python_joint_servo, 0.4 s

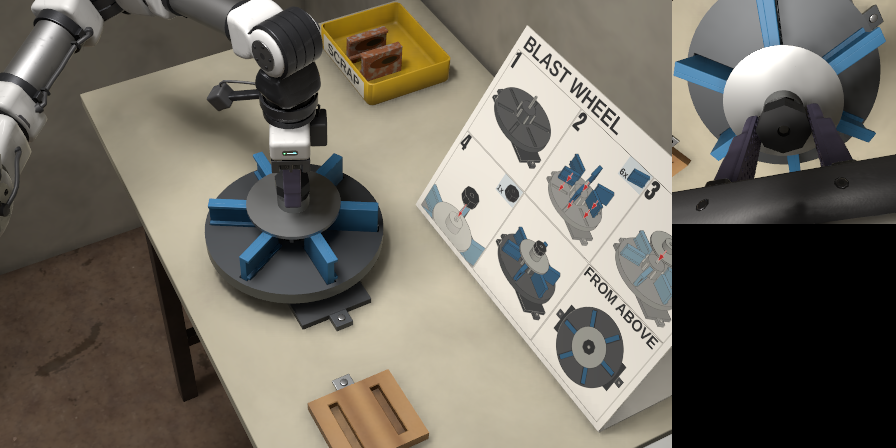R joints -46 102 72 118 71 100 131, 627 -103 128, 0 0 -100, 44 90 0, 44. Torso joints 576. Base. Camera 240 -932 1036, 32 60 -73, 88 -48 0
arm.servo_j([-0.807, 1.776, 1.262, 2.065, 1.240, 1.740, 2.284])
arm.gripper.move(0.044)
torso.move(0.576)
base.move(0.000, 0.000, 0.000)

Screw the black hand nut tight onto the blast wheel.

arm.servo_j([-0.801, 1.829, 1.198, 2.025, 1.177, 1.786, 2.268])
arm.gripper.move(0.084)
